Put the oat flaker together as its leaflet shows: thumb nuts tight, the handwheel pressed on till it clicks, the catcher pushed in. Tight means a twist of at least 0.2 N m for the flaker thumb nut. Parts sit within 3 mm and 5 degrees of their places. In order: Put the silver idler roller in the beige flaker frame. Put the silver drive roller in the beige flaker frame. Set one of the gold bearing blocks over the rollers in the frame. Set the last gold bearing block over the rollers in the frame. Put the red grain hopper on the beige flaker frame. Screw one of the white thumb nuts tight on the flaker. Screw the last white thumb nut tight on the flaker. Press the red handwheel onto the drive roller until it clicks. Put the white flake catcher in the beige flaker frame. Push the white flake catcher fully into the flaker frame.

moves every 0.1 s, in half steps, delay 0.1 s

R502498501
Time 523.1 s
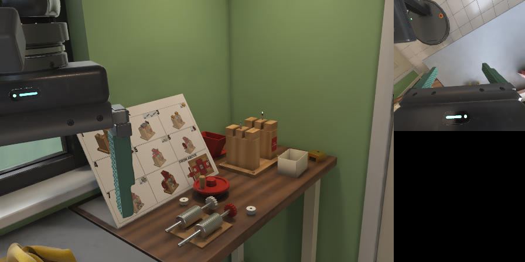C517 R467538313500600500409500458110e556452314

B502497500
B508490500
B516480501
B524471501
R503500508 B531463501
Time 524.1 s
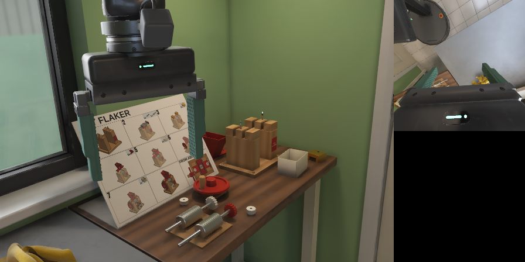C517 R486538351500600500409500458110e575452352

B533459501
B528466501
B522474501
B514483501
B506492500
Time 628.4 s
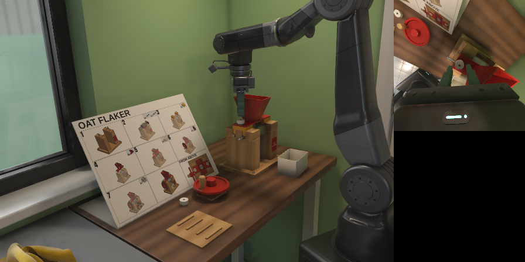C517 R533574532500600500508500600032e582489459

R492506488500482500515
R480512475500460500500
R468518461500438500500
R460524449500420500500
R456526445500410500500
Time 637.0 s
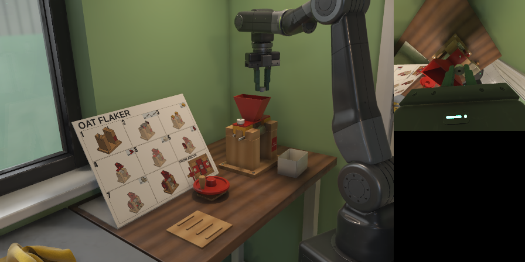C517 R555561557500600500598500521023e584492469

R502570501
R501548498502500501500
R501520498
hold
hold
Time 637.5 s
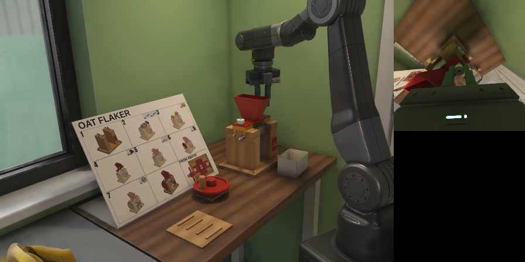C517 R556574558500600501597500523023e583493472

hold
hold
R500498496
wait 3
R500510500
R500520500
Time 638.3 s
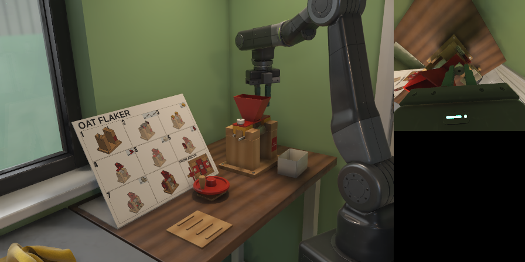C517 R555574558500600501597500523023e583492472

R501522498
R501516498
R501514498
R501512498
R501506498
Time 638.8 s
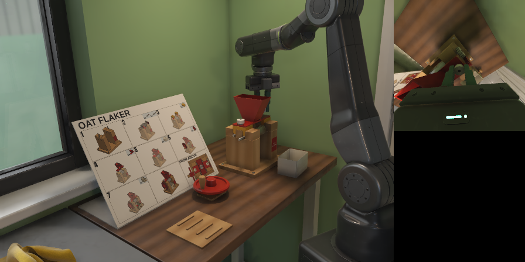C517 R555580558500600500597500523023e582493474

hold
hold
R500500500500546500500
R500500500499592502500
R501500498502608501500
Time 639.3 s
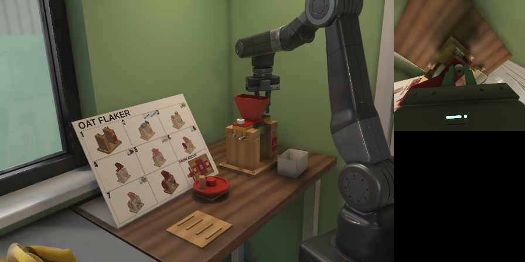C517 R555580558500600500600500499023e582493474

R501502498502610501500
R501502498499608502500
R501502498499608502500
R501502498500610500500
R501502498500610500500
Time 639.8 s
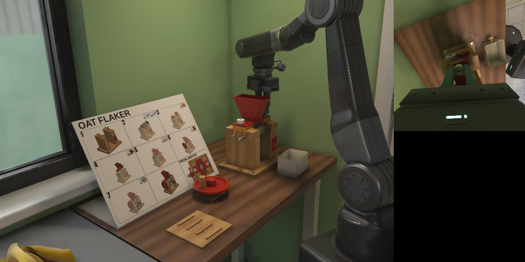C517 R555580558500600500541500409023e582493474

R501502498501608503500
R501502498502608501500
R501502498500610500500
R501502498500610500500
R501502498502610501500
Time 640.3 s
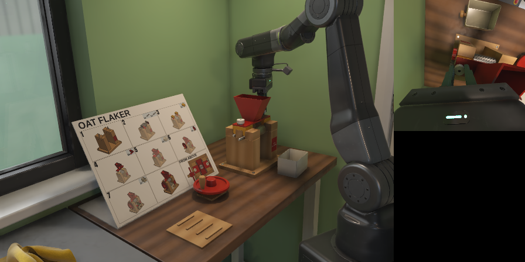C517 R555581558500600500451500413023e582493474

R501502498502610501500
R501502498499608502500
R501502498499608502500
R501502498500610500500
R501502498500610500500
